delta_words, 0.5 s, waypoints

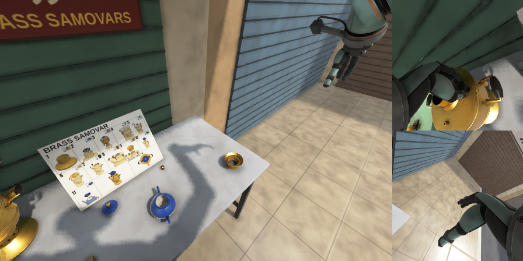R 389 161 431, 0 100 1, 81 -1 59, 81, tips 13 -10 103, 18 89 104, 3 90 105. L -629 446 242, 0 100 0, 93 0 -36, 18, tips 13 -24 104, 20 -55 105, 5 -55 105. Base. Camera 691, 1 63 78, 100 -1 0

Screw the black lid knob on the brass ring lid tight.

R right 0 tipaway 0t500500500 L down 1 near 1 cw 26 tipright 1 close 15t501485496i499508498m500508497 B500500500
